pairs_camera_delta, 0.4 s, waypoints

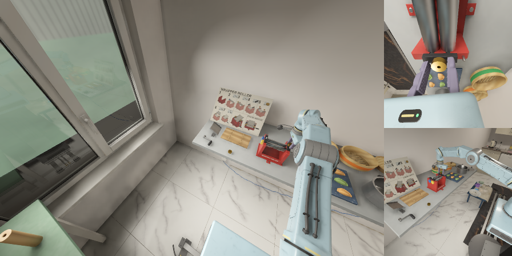R 612 89 798, 1 74 68, 30 -65 70, 35. Base. Camera 749, 0 -74 -67

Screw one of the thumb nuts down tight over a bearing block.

position x=-14 y=+1 z=-1 rotation rx=-0.6 ry=-37.4 rz=-34.5 | base forward=+0 left=+1 turn_left=+0.0
